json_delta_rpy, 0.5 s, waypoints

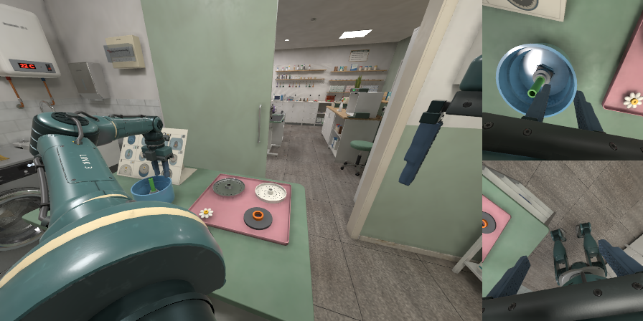R 351 33 377, 0 0 -100, 0 -100 0, 110. L 163 758 139, -1 1 -100, 59 -81 -1, 39. Base. Head 54 24. Camera 83 75 473, 53 74 -41, 81 -59 0

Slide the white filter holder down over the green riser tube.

{"right": {"position": {"x": 0.0, "y": 0.2, "z": -0.1}}, "left": {"position": {"x": 158.3, "y": -99.9, "z": -22.9}, "rotation": {"roll": -0.2, "pitch": -0.2, "yaw": 0.0}}, "base": {"forward": -0.1, "left": -0.1, "turn_left": 0.0}}
